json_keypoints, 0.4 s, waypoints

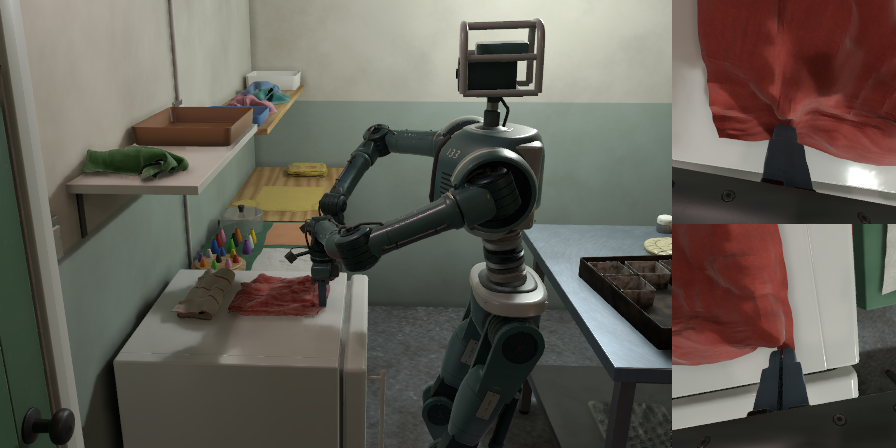R 420 -180 30, 0 1 -100, 2 -100 -1, 1. L 437 -23 13, 0 0 -100, -2 -100 0, 0. Base. Camera 291 1581 773, 6 -95 -32, -100 -7 0
{"right": {"points": [419.7, -180.9, 149.6, 419.9, -169.2, 29.7, 420.3, -190.5, 29.5]}, "left": {"points": [437.0, -23.4, 133.3, 436.7, -33.1, 13.3, 437.2, -13.1, 13.3]}, "base": [0.0, 0.0, 0.000]}

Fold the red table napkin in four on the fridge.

{"right": {"points": [420.1, -181.0, 149.3, 420.2, -169.9, 29.4, 420.6, -189.9, 29.2]}, "left": {"points": [437.3, -23.6, 137.4, 436.7, -33.1, 17.4, 437.2, -13.1, 17.5]}}
